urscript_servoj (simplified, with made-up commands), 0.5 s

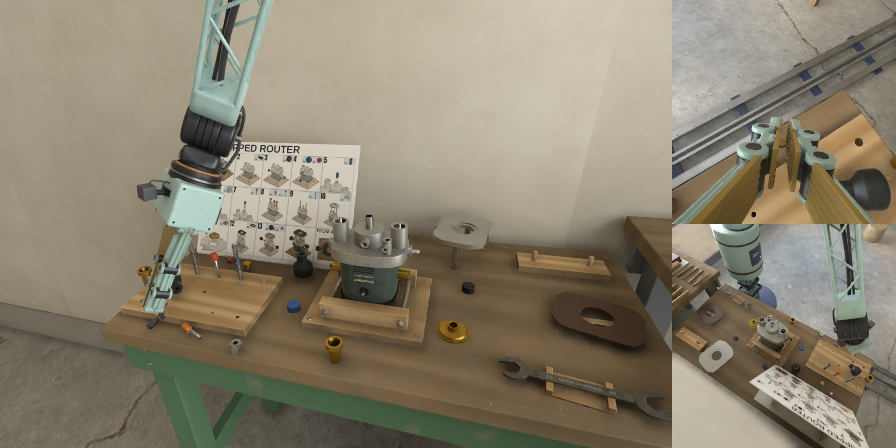R joints 28 61 80 46 43 -114, 952 -296 840, 31 39 -87, 78 -63 0, 7. Torso joints 161. Base. Camera 429 156 1276, 29 -85 -45, -95 -29 -6
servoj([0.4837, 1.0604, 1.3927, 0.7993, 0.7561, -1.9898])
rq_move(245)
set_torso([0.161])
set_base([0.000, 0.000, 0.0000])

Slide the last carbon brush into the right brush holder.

servoj([0.5346, 0.9021, 1.6204, 0.9461, 0.8105, -1.7474])
rq_move(255)
